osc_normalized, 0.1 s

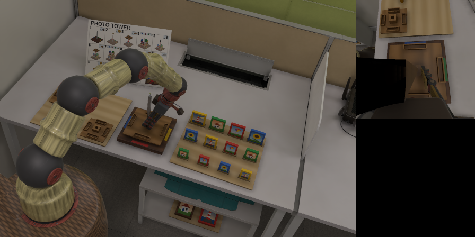R 683 78 70, -14 36 -92, 96 29 -4, 30. Base. Camera -362 -629 1454, 60 32 -73, 56 -82 9

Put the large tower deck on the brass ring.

[-0.006, 0.001, 0.001, -0.001, 0.009, 0.015, 0.33, 0.000, 0.000, 0.000]
